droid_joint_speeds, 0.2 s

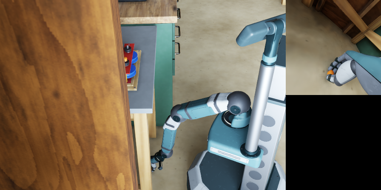R joints -3 114 59 -30 0, 548 40 15, 0 0 -100, 100 5 0, 10, tips 15 33 124, 24 57 125, 6 59 125. Torso joints 257. Base. Camera -207 1300 1847, 40 -66 -63, -87 -48 -6

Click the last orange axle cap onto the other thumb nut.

[0.00, -0.15, 0.23, -0.07, 0.00, 1.00, 0.000, 0.000, 0.000, 0.000, 0.000, 0.000, 0.000, 0.000, 0.000, 0.000, 0.000, 0.000, 0.00]
